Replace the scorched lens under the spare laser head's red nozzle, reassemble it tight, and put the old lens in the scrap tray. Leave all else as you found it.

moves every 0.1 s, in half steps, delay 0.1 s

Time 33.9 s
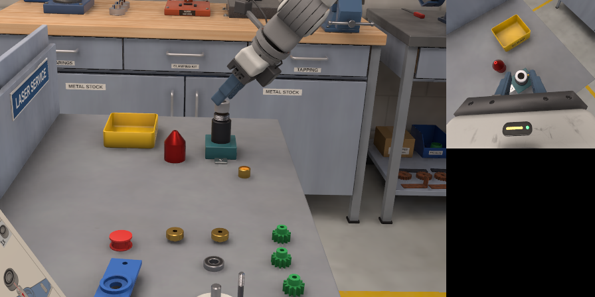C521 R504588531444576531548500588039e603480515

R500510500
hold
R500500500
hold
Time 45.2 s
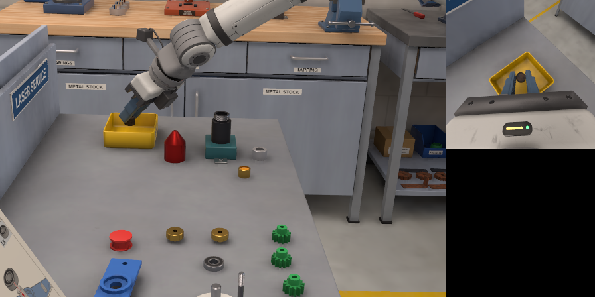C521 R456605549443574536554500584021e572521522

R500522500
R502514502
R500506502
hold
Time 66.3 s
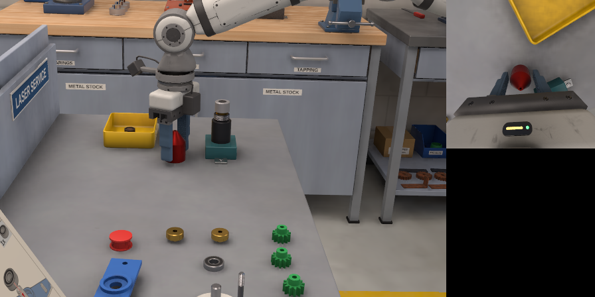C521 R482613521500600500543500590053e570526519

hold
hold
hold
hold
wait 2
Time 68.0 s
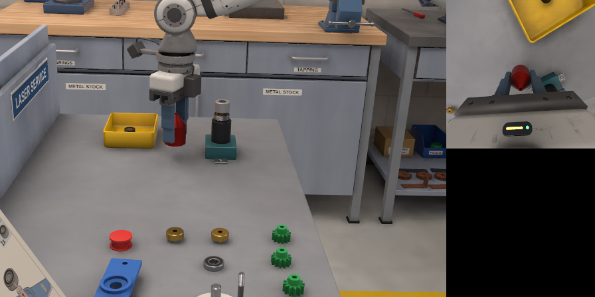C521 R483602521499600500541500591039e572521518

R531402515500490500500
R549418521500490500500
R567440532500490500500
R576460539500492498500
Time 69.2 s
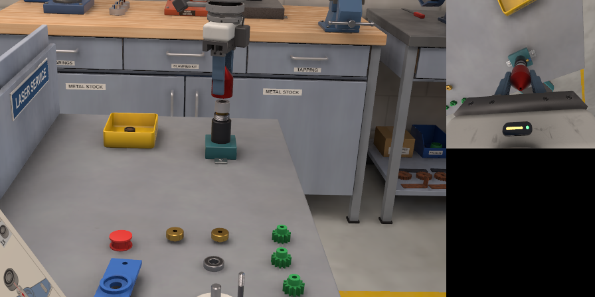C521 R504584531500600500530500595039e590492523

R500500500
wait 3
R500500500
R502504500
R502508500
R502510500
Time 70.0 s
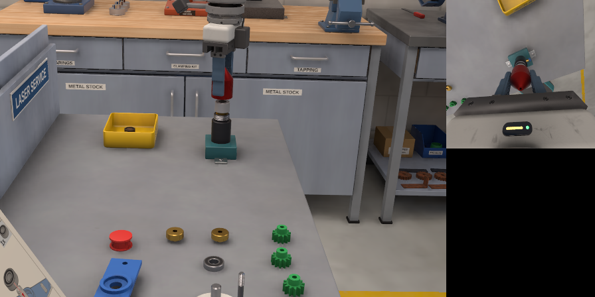C521 R504584531500600500530500595039e589492523

R500510500
R500510500
R500510500
R500510500
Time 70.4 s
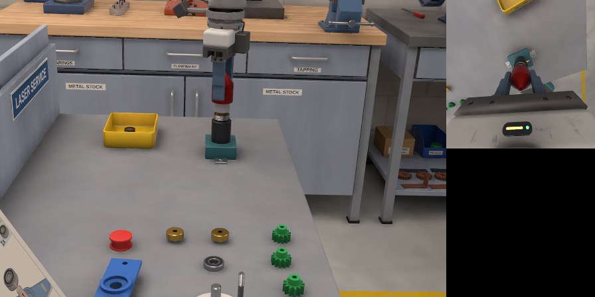C521 R504587531500600500530500595039e589493523

R500510500
R500510500
R502510500
R502510500
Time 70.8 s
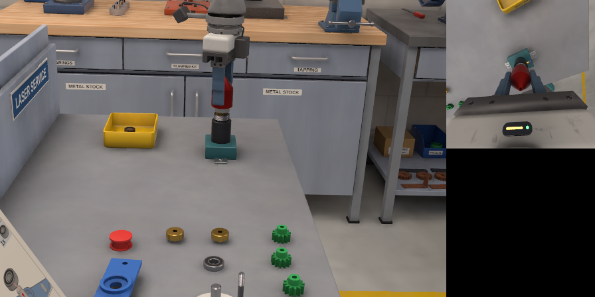C521 R504589531500600500530500595039e588494523

R500510500
R500510500
R500510502
R502510502
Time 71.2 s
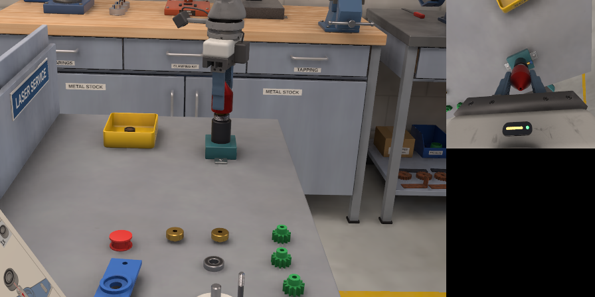C521 R504591531500600500530500595039e588495523

R500510500
R500512500
R500510500
R502508500
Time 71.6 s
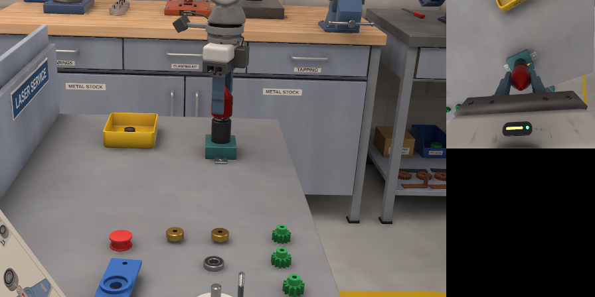C521 R504593531500600500530500595039e587496523

hold
hold
R500502500500524500500
R500502500500554500500
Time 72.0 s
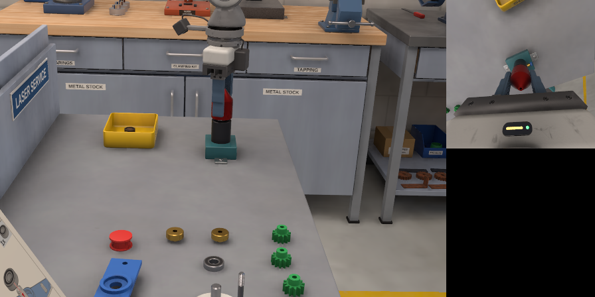C521 R504594531500600500530500595039e587496523

R500502500500586500500
R500502500500606500500
R500502500500618500500
R500502500500620500500
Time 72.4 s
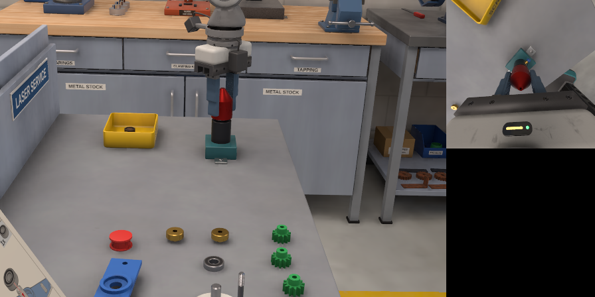C521 R504594531500600500573500568039e587496524

R500502500502620500500
R500502500502620500500
R500502500502622500500
R500502500500622500500
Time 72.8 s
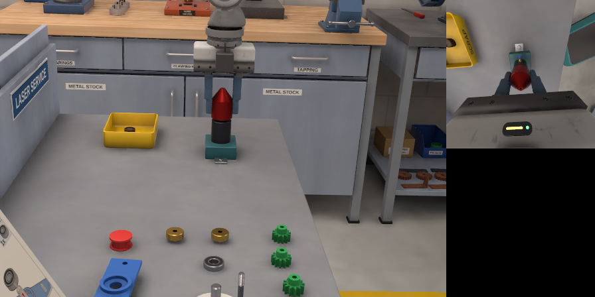C521 R504594531500600500600500492039e587496524

R500502500500620500500
R500502500502620500500
R500502500502620500500
R500502500500620500500
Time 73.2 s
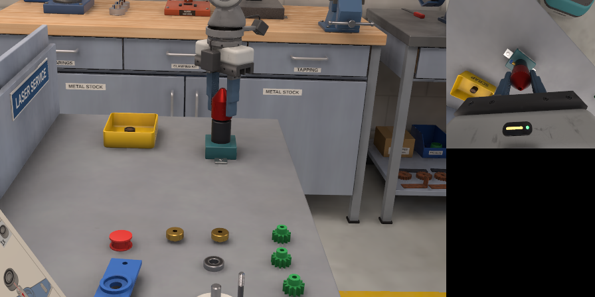C521 R504595531500600500561500421039e587496524

R500502500500620500500
R500502500500620500500
R500502500500620500500
R500502500502620500500
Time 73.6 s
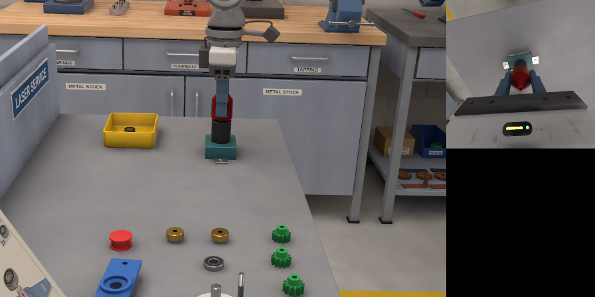C521 R504595531500600500483500401039e587496524

R500502500502620500500
R500502500502620500500
R500502500502620500500
R500502500502620500500
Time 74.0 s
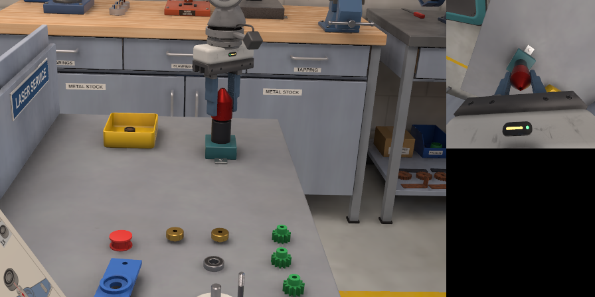C521 R504595531500600499416500446039e587496524

R500502500502620500500
R500502500502620500500
R500502500502620500500
R500502500502620500500
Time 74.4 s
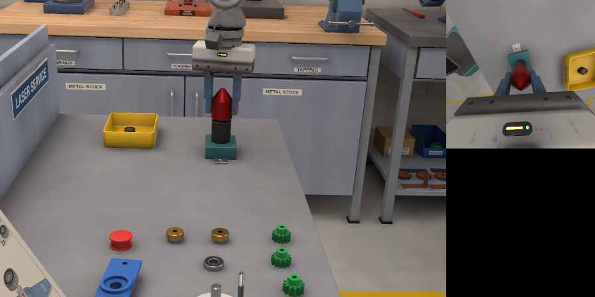C521 R504595531500600500403500525039e587496524

R500502500502620500500
R500502500500616500500
R500502500500600500500
R500502500500576500510
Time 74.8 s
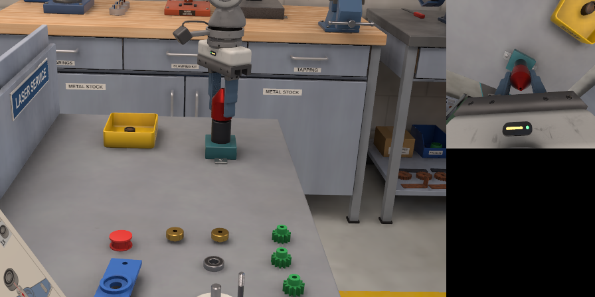C521 R504595531500600500453500588039e587496524

R500502500500542500508
R500502500500510500500
R500500500500468500500
R500498500500432500500
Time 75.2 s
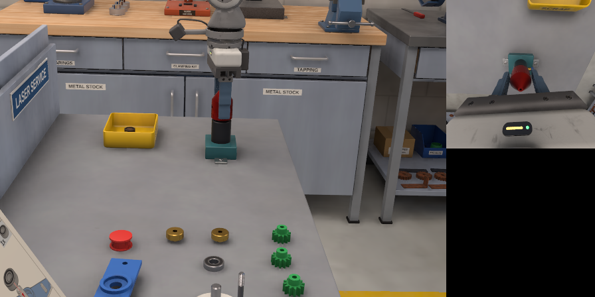C521 R504595531500600500485500599047e587496524

R500498500500404500500
R500500500500388500500
R502500500500380500500
R502500500500380500500
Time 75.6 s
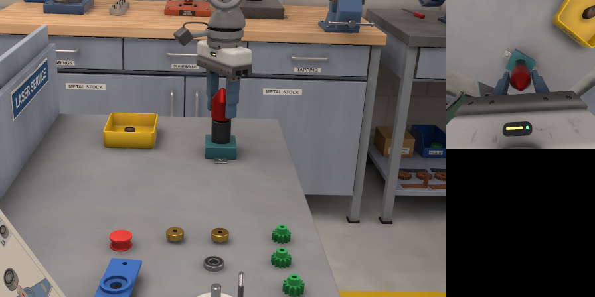C521 R504595531500600500433500574047e587496524

R500498500500380500500
R500498500500380498500
R500500500500378498500
R500500500500378500500
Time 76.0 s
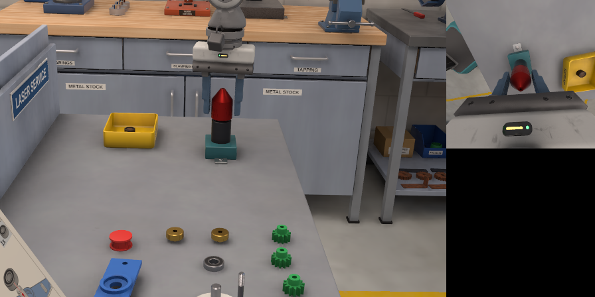C521 R504595531500600500400500500047e587496523

R500500500498380500500
R500498500500380500500
R500500500500380500500
R500500500500380500500
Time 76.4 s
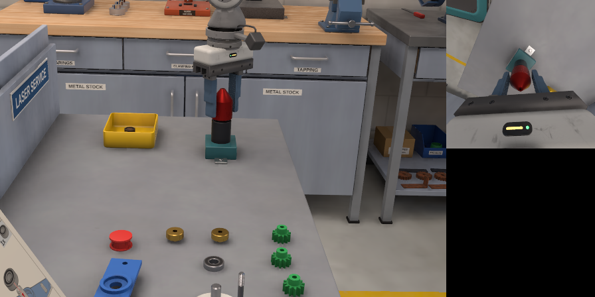C521 R504595531500600500433500426047e586496524

R502498502500380498500
R500498502500380498500
R500500500500378500500
R500500500498378500500
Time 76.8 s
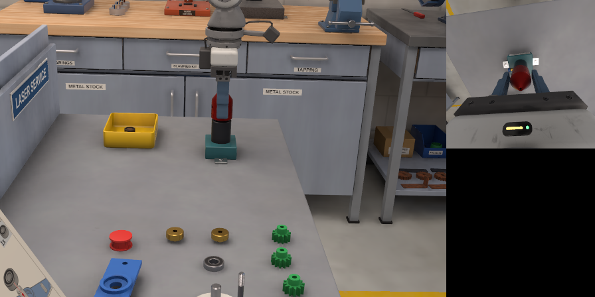C521 R504595531500600500510500400047e586496524

R500500500500380500500
R500498500500380500500
R500500498500380500500
R500498500500380500500
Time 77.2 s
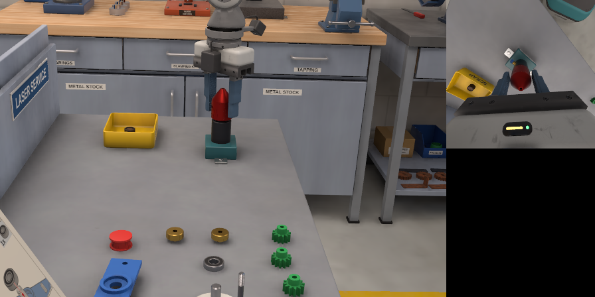C521 R504595531500600500581500441047e586496523

R500500500500380500500
R500500500500382500500
R502500500500392500500
R502498500500408500483
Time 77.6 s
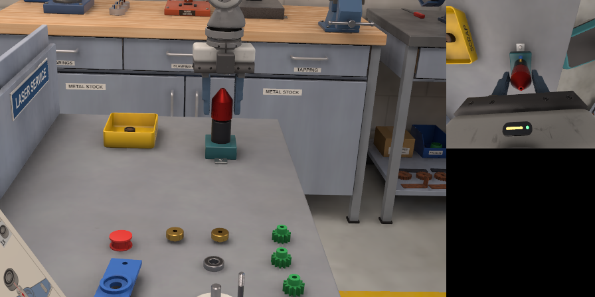C521 R504595531500600500598500519047e586496523

R500498500500444500500
hold
hold
R500500500498500500500
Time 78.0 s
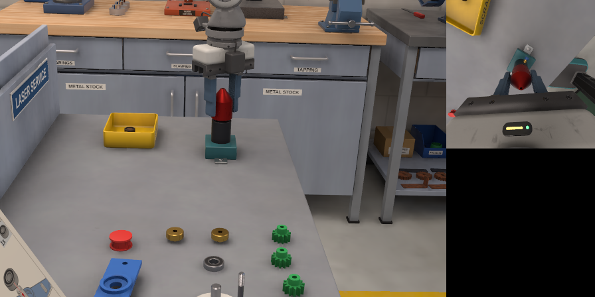C521 R504595531500600500581500558039e587496523

hold
R500500500500500500500
hold
hold
R500500500500534500500
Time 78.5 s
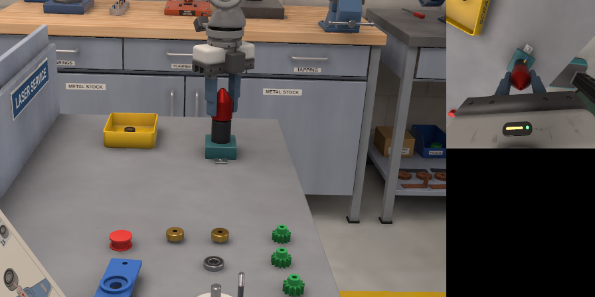C521 R504595531500600500581500558039e587496523

R500500500500570500500
R500500500500600500500
R500500500500612500500
R500500500500618500500
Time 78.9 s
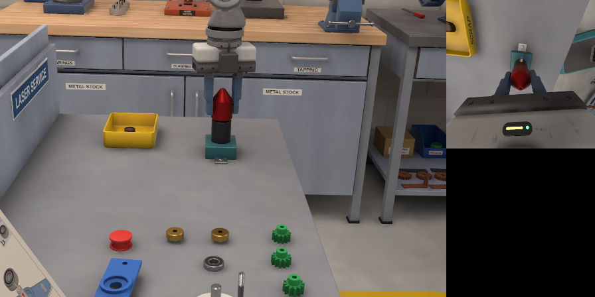C521 R504595531500600500599500512039e587496524

R500500500500620500500
R500500500502622500500
R500500500502622500500
R500500500500620500500
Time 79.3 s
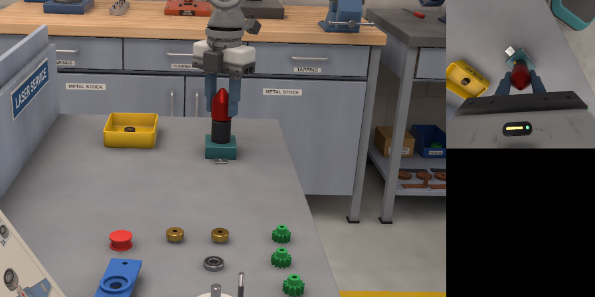C521 R504595531500600500576500435039e587496524

R500500500500620500500
R500500500500620500500
R500500500500622500500
R500500500502622500500
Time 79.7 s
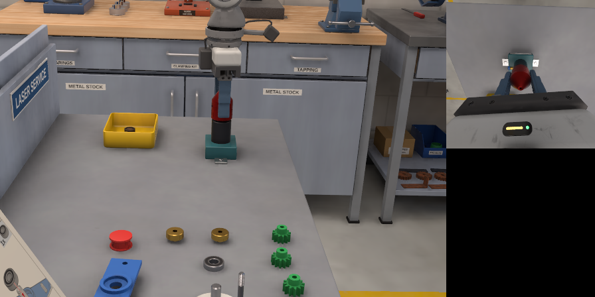C521 R504595531500600500503500400039e587496524

R502500500502620500500
R502500500502620500500
R502500500502620500500
R500500500502620500500
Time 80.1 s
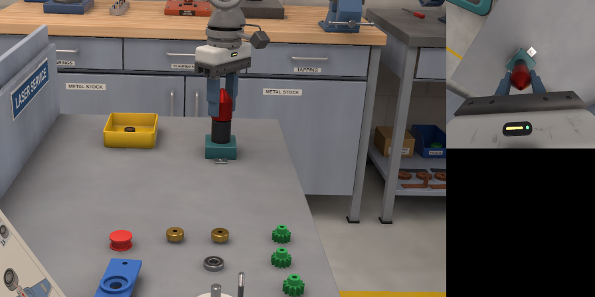C521 R504595531500600500428499431039e587496524

R500500500502620500500
R500500500502622500500
R500500498502622500500
R500500498502620500500
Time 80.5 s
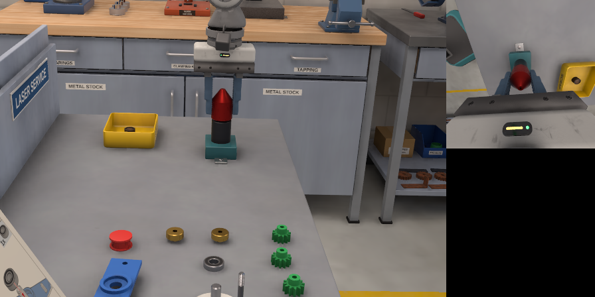C521 R504595531500600500400500507039e587496524

R500500498500620500500
R500500498500620500500
R500500498500620500500
R500500498500608500500
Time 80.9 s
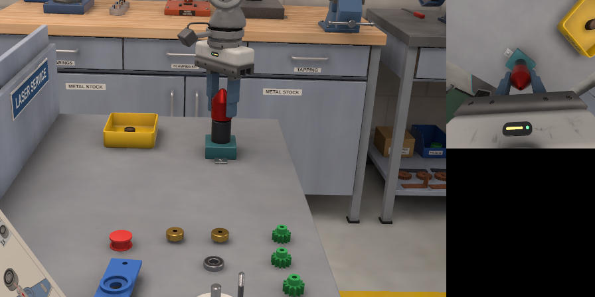C521 R504595531500600500438500578039e587496524

R500500498500592500510
R500500500500556500508
R500500500500516500500
R500500500500470500500
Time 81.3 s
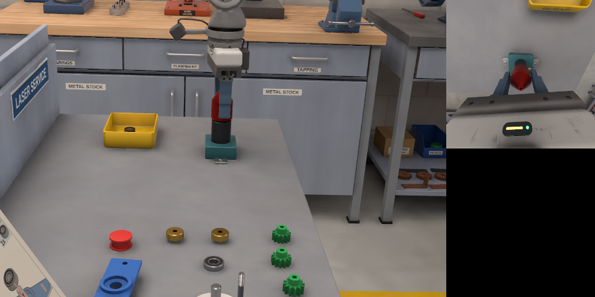C521 R504595531500600500486500599048e587496524

R500500500500436500500
R500500500500406500500
R500500500500390498500
R500500500500382498500
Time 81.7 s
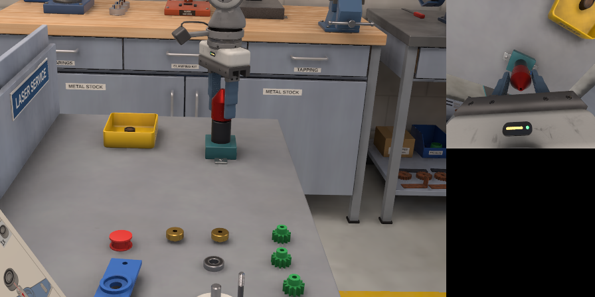C521 R504595531500600500442500581047e587496523

R500500500500380500500
R500498500498378500500
R502498500498378500500
R500500500500380500500
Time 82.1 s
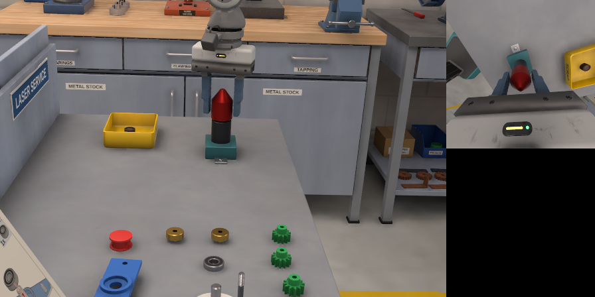C521 R504595531500600500401500511047e586496523

R500500500500380500500
R500500500500380500500
R500500502500380500500
R500500500500380500500
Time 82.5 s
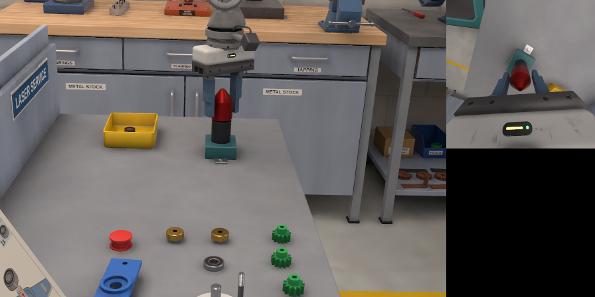C521 R504595531500600500425500434047e586496523

R500498500500380500500
R500498500500378498500
R502500500500378498500
R502500500500380500500
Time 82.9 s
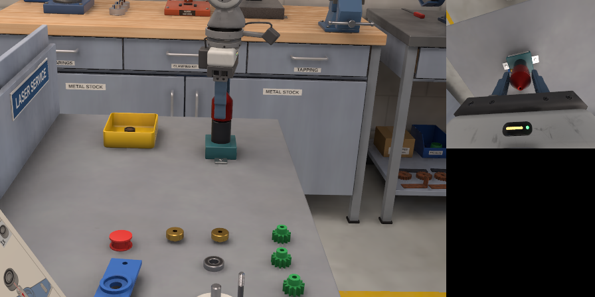C521 R504595531500600500498500400047e586496523

R500500500500380500500
R500498500500380500500
R500500500500380500500
R500500500498380500500
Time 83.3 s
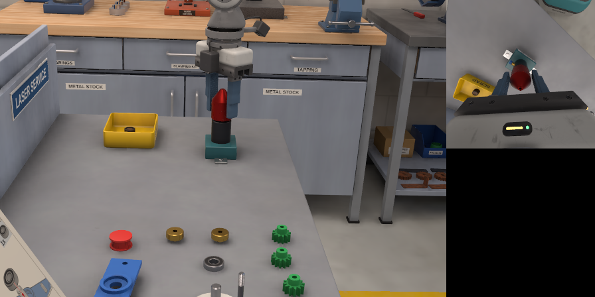C521 R504595531500600500573500431047e586496523

R500500500500378500500
R500500500500378500500
R500500500500380500500
R500498502500380500500
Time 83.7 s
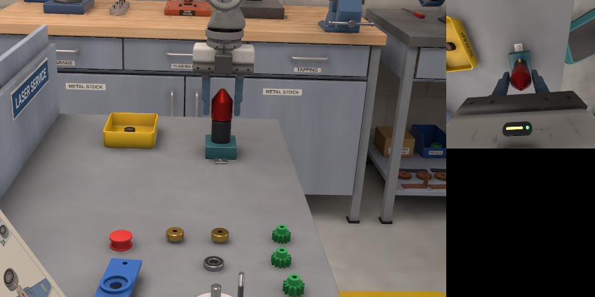C521 R504595531500600500600500508047e586496523

R500498502500382500500
R502500500500394500500
R502500500500414500500
R500500500500448500500
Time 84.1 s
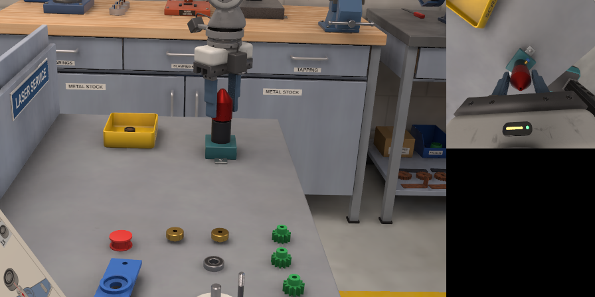C521 R504595531500600500566500575047e587496523

R500498500500478500500
hold
R500500500500500500483
hold
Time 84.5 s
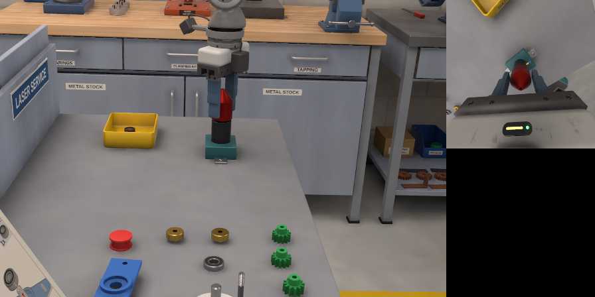C521 R504595531500600500553500585047e587496523

hold
hold
hold
hold
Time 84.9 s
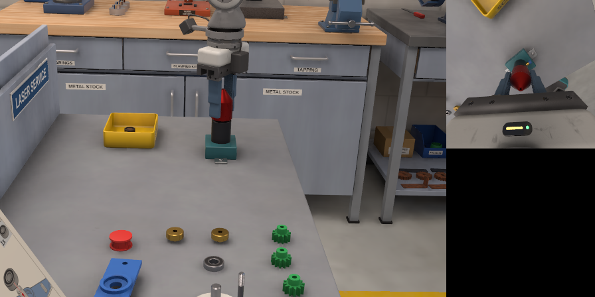C521 R504595531500600500553500585039e586496523

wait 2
R500498500500532500500
R500498500500568500500
R500498500500598500500
R500498500500610500500
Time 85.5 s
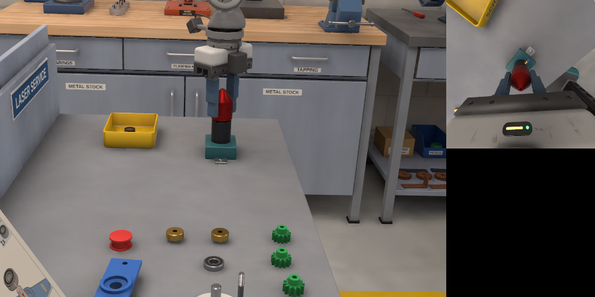C521 R504595531500600500576500566039e586496524

R500498500500618500500
R500498500500620500500
R500498500500620500500
R500498500500620500500
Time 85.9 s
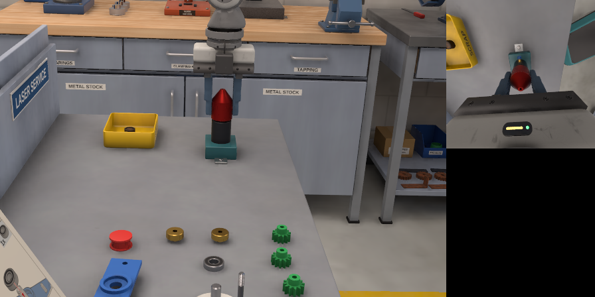C521 R504595531500600500600500491039e586496524

R500500500500622500500
R500500500502622500500
R500500500502620500500
R500500500500620500500
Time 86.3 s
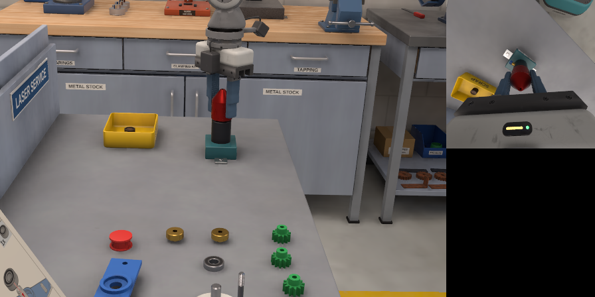C521 R504595531500600500560500420039e586496524

R500500500500622500500
R500500500500622500500
R500500500502620500500
R500500500502620500500
